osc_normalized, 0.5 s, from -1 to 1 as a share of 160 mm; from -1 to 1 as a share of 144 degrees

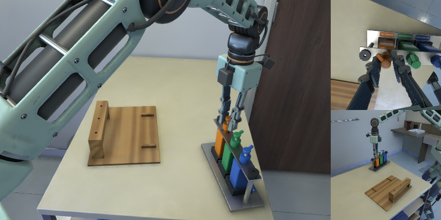R 654 37 151, 0 0 -100, -22 -97 0, 25. Base. Camera 84 -286 623, 58 58 -57, 72 -70 2

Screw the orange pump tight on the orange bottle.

[0.000, 0.000, -0.006, 0.000, 0.000, -0.201, 0.69, 0.000, 0.000, 0.000]
